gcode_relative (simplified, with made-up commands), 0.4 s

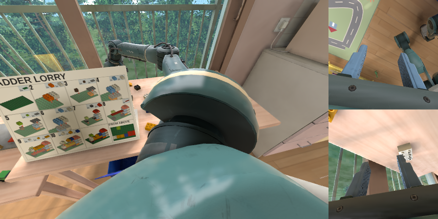R 583 -579 83, 49 -1 -87, 2 100 0, 46. L 392 186 221, 0 0 -100, -66 -75 0, 54. Base. Head -71 45. Camera 56 -77 432, 23 -67 -71, -95 -32 0

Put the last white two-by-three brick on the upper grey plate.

M100 (base) 13.5 -12.2 6.5
